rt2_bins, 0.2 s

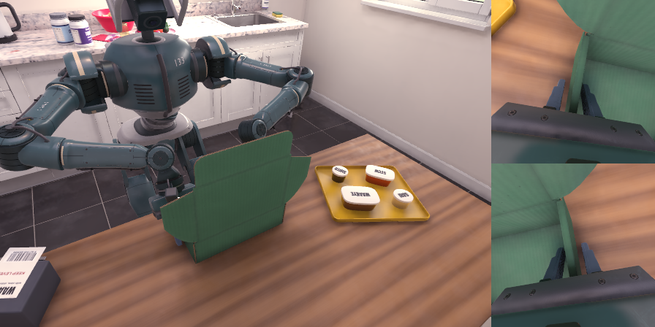R 546 -112 877, 50 2 -86, 2 -100 -1, 32. L 544 135 876, 49 0 -87, -2 -100 0, 32. Base. Camera 1015 -241 1473, -67 42 -61, 51 86 3

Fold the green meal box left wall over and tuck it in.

0 129 128 129 128 128 128 180 128 128 129 128 128 128 182 128 128 128
